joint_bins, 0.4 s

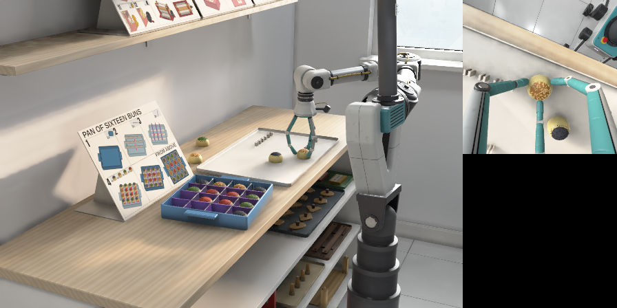R joints 124 79 -120 130 93 -86 -39, 448 -371 29, 0 0 -100, 2 100 0, 51, tips 0 -32 200, 28 16 200, -27 16 200. Torso joints 288. Base. Camera -609 1709 821, 53 -79 -33, -83 -55 0

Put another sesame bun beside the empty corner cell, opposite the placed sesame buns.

128 128 128 128 128 128 128 38 128 136 126 118 122 126 138 122 126 128 128 128 128
